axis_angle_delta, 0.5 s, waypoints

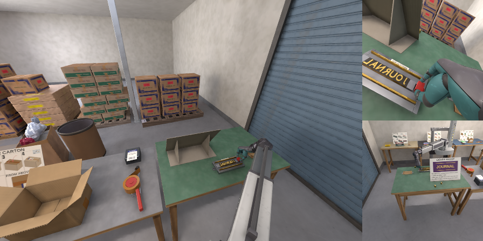R 561 -475 52, -9 25 -96, 100 1 -9, 5, tips 16 28 122, 16 64 122, 7 33 70, -8 28 65, -17 31 56. Base. Camera 40 145 786, 83 -23 -51, -27 -96 0

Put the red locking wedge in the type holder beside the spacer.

position: 0.2 0.0 -1.0; rotation: 0.03 -1.00 0.00 0.8; gripper: 0.0; thumb: 0.2 1.3 -0.4; index: 0.1 -1.3 -0.3; middle: 0.0 0.0 0.0; ring: 0.0 0.0 -0.1; little: 0.0 0.0 0.1
base: 0.0 0.0 0.0
